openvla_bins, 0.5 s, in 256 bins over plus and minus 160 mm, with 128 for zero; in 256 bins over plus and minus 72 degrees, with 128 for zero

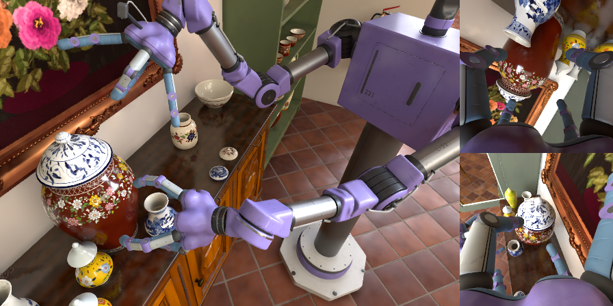R -258 -142 637, -58 81 2, -27 -22 94, 75, tips 0 -47 179, 146 0 157, 0 47 179, -146 0 158. L -188 151 658, -90 4 44, 22 91 36, 156, tips 0 88 179, 87 0 179, 0 -88 179, -88 0 179. Camera 1701, 0 -72 -69

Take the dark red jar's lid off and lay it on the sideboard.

105 115 94 118 131 127 98 128 128 128 128 128 128 128 128 128 128 128 128 99 112 95 89 127 135 203 128 128 128 128 128 128 128 128 128 128 128 128
